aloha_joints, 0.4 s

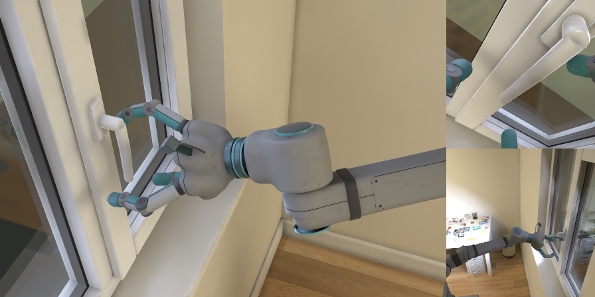R joints -29 -22 44 76 -61 31 152, 708 198 1333, 93 0 -38, 4 -99 11, 120, tips 0 -72 179, 65 30 178, -62 17 176. Camera 327 760 2008, 27 -66 -70, -93 -36 -2
[-0.507, -0.385, 0.775, 1.329, -1.061, 0.543, 2.649, 0.65, 0.000, -0.072, 0.179, 0.065, 0.030, 0.178, -0.062, 0.017, 0.176]

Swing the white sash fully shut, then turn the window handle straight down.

[-0.616, -0.634, 0.798, 1.509, -1.064, 0.660, 2.670, 0.73, 0.000, -0.077, 0.179, 0.068, 0.038, 0.179, -0.067, 0.039, 0.179]
